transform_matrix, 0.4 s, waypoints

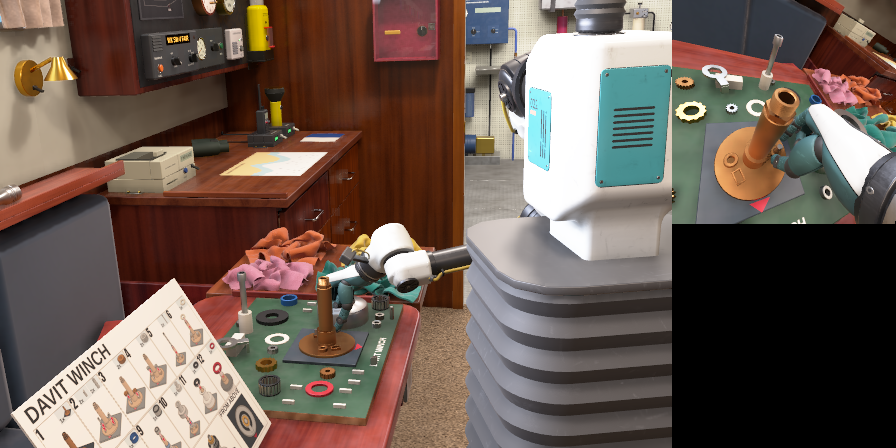R 355 -395 59, 25 9 -96, 61 -78 9, 14, tips 16 25 125, 15 66 126, 7 44 65, -10 42 58, -22 41 52. Base. Camera 438 975 677, -7 -96 -28, -100 9 -4
matrix: 0.747 0.614 0.253 0.355 0.613 -0.784 0.093 -0.395 0.256 0.086 -0.963 0.059; gripper: 0.014; thumb: 0.016 0.025 0.125; index: 0.015 0.066 0.126; middle: 0.007 0.044 0.065; ring: -0.010 0.042 0.058; little: -0.022 0.041 0.052
base: 0.000 0.000 0.000

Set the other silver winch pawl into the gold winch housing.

matrix: 0.741 0.630 0.235 0.343 0.631 -0.772 0.081 -0.398 0.232 0.088 -0.969 0.079; thumb: 0.015 0.026 0.125; index: 0.015 0.068 0.125; middle: 0.006 0.044 0.074; ring: -0.010 0.040 0.066; little: -0.021 0.039 0.059
